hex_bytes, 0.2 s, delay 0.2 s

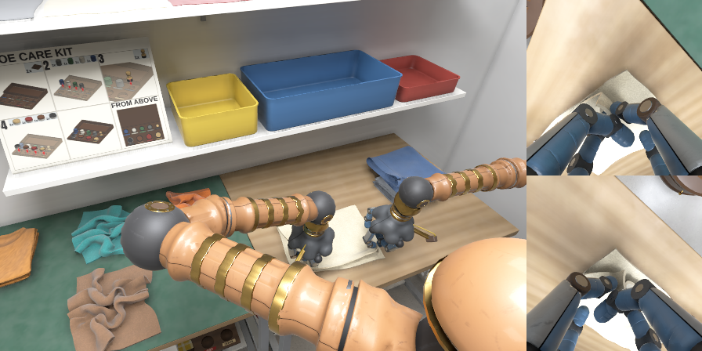R 375 860 702, -8 98 20, -97 -2 -25, 2, tips 0 -7 176, -21 0 142, -1 14 177, -72 0 179. L 142 858 649, 1 98 22, -97 7 -24, 1, tips 0 5 176, -21 0 142, -1 -15 178, -72 0 179. Base. Camera 920, 0 64 77, 100 -1 0

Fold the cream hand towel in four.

81B81184A7AB803811FFF8008008008008008008008008008008008007E884884791B8077C5FFF800800800800800800800800800800800800800800800
